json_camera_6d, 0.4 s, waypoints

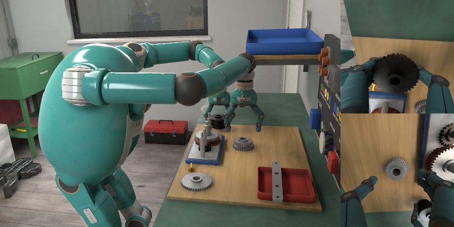R 264 50 1236, 5 94 35, -97 -4 23, 87, tips 0 -53 145, 12 51 147, -12 52 147. L 205 44 1433, 4 94 34, 97 5 -23, 44, tips 0 33 145, 12 -27 146, -12 -29 146. Base. Camera 573, -6 -94 -34
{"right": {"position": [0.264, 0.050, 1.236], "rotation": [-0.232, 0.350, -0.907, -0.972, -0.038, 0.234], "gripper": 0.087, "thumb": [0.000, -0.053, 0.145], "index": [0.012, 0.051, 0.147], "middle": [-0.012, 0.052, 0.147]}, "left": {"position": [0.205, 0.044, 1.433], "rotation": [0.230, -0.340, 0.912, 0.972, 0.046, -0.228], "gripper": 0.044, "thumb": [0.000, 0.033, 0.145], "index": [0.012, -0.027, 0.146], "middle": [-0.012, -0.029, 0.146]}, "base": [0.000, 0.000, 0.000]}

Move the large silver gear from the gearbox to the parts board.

{"right": {"position": [0.203, -0.002, 1.225], "rotation": [-0.232, 0.349, -0.908, -0.972, -0.039, 0.233], "gripper": 0.090, "thumb": [0.000, -0.054, 0.145], "index": [0.012, 0.053, 0.147], "middle": [-0.012, 0.054, 0.147]}, "left": {"position": [0.204, 0.042, 1.432], "rotation": [0.230, -0.340, 0.912, 0.972, 0.046, -0.229], "gripper": 0.029, "thumb": [0.000, 0.001, 0.133], "index": [0.012, -0.001, 0.136], "middle": [-0.012, 0.001, 0.136]}, "base": [0.000, 0.000, 0.000]}
